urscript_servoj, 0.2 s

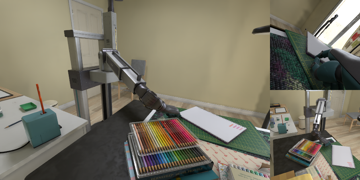R joints 32 73 168 56 -66 -93, 689 -210 1, 21 18 -96, 73 63 27, 0, tips 33 78 95, 29 109 116, 6 29 74, -8 26 68, -19 28 65. Torso joints 606. Camera 787 -888 412, -44 84 -32, 88 47 2
servoj([0.5549, 1.2814, 0.168, 0.9782, -1.1581, -1.6313])
rq_move(255)
set_thumb([0.033, 0.078, 0.095])
set_index([0.029, 0.109, 0.116])
set_middle([0.006, 0.029, 0.074])
set_ring([-0.008, 0.026, 0.068])
set_little([-0.019, 0.028, 0.065])
set_torso([0.606])

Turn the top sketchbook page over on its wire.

servoj([0.5520, 1.2832, 0.167, 0.9779, -1.1568, -1.6281])
set_index([0.029, 0.111, 0.115])
set_ring([-0.009, 0.026, 0.069])
set_little([-0.018, 0.029, 0.065])
